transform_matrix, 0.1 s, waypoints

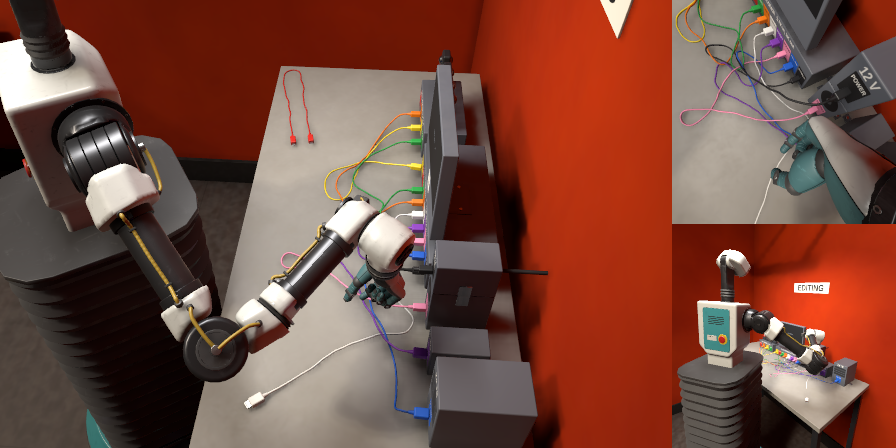R 361 -380 124, -53 22 -82, 84 7 -53, 14, tips 15 26 124, 15 67 125, 6 44 74, -10 40 66, -21 39 60. Base. Camera -6 -987 1089, 32 60 -73, 88 -47 0
matrix: 0.062 0.843 -0.535 0.361 0.974 0.066 0.218 -0.380 0.219 -0.534 -0.817 0.124; gripper: 0.014; thumb: 0.015 0.026 0.124; index: 0.015 0.067 0.125; middle: 0.006 0.044 0.074; ring: -0.010 0.040 0.066; little: -0.021 0.039 0.060
base: 0.000 0.000 0.000

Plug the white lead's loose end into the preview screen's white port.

matrix: -0.265 0.733 -0.626 0.322 0.899 0.423 0.115 -0.387 0.349 -0.532 -0.771 0.116; gripper: 0.015; thumb: 0.014 0.026 0.124; index: 0.015 0.067 0.126; ring: -0.010 0.040 0.065
